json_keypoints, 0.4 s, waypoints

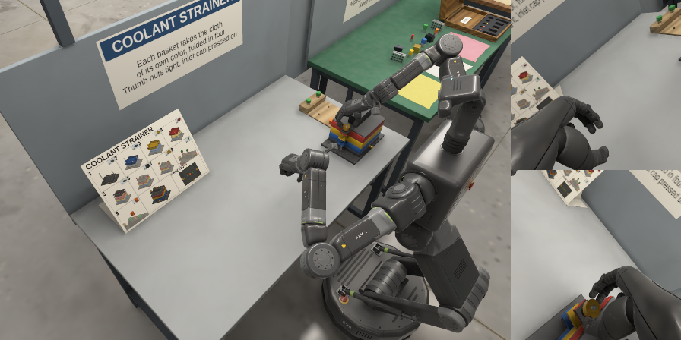R 412 -78 164, 1 0 -100, 91 41 1, 29, tips 15 25 124, 24 69 125, 6 69 126, -10 40 66, -22 39 60. L 397 281 162, -1 -9 -100, -99 17 0, 28, tips 15 -25 124, 24 -68 125, 6 -69 125, -10 -40 66, -22 -39 59. Base. Camera -93 1021 1188, 45 -48 -75, -73 -68 0
{"right": {"points": [410.9, -77.3, 284.4, 389.5, -87.6, 164.2, 434.4, -67.5, 164.5], "thumb": [15.2, 24.7, 124.3], "index": [23.5, 69.2, 125.2], "middle": [6.2, 68.7, 125.6], "ring": [-10.2, 40.3, 65.9], "little": [-21.6, 38.8, 59.7]}, "left": {"points": [398.9, 292.0, 281.8, 373.5, 285.0, 162.3, 420.8, 277.0, 162.4], "thumb": [15.0, -25.5, 124.5], "index": [23.8, -68.4, 125.3], "middle": [6.3, -68.5, 125.3], "ring": [-9.9, -40.0, 66.0], "little": [-21.5, -39.1, 59.4]}, "base": [0.0, 0.0, 0.000]}

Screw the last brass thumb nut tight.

{"right": {"points": [411.2, -78.0, 280.6, 393.3, -93.6, 160.6, 430.2, -62.9, 160.7], "thumb": [15.2, 26.7, 124.3], "index": [23.3, 68.7, 125.5], "middle": [6.2, 67.7, 125.6], "ring": [-10.3, 40.3, 66.5], "little": [-21.3, 39.0, 59.3]}, "left": {"points": [398.8, 291.8, 282.0, 373.2, 285.0, 162.5, 421.0, 276.8, 162.6], "thumb": [15.1, -25.6, 124.5], "index": [23.7, -67.7, 125.5], "middle": [6.4, -67.8, 125.5], "ring": [-10.0, -40.0, 66.2], "little": [-20.6, -39.1, 58.8]}}
